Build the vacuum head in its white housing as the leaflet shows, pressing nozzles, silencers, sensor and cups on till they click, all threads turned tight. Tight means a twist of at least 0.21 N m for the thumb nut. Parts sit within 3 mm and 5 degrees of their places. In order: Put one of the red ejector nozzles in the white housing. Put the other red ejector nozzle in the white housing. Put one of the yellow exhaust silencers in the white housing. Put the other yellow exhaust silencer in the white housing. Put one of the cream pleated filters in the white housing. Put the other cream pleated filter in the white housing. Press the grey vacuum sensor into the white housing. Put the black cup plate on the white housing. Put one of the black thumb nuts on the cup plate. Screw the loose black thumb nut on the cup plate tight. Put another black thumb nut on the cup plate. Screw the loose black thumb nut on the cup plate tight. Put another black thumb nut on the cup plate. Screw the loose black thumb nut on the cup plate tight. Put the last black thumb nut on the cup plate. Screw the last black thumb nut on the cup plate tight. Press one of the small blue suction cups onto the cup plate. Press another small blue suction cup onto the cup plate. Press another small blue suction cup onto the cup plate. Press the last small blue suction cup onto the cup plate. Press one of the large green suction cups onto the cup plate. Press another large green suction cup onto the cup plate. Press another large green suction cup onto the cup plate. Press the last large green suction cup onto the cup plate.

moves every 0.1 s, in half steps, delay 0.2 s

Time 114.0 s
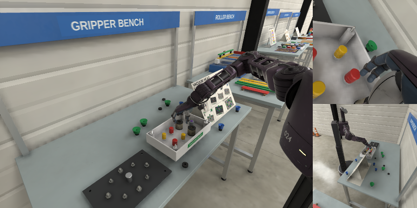C528 R529622430500600500402500519048t513509604i520569605m503569605r492534552l482533547e610550445

R427500417l500500501
R424498418502496501500r500501501l501500501
R427500417500494500500l501500501
R427504417499494502500
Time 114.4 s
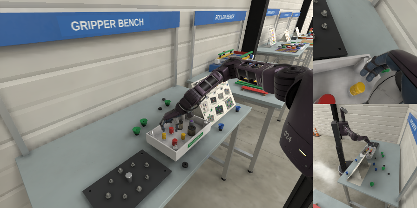C528 R513622413500600500401500516048t513509604i520569605m505569605r492533555l482533548e590555443

R427508417499496502500l500500501
R427514417500496500500
R427518417500496500500
R427520417501494503500
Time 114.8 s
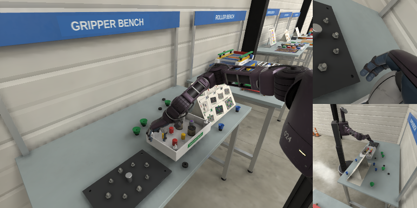C528 R497623396500600500401500513048t513509604i520569605m505569605r492534555l482533549e570560435

R428520419501494503500
R430518420
R431518422499496502500
R440516432499496502500
